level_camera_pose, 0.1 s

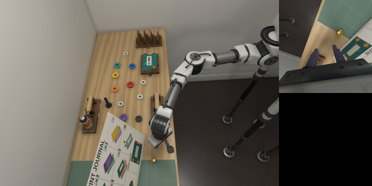R 0 901 297, -1 100 1, -77 0 -64, 47. Base. Camera 1008, -10 83 55, 99 12 0
R500725324499600501423500436047 B500500500

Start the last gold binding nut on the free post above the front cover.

R501725323499600502423500436047
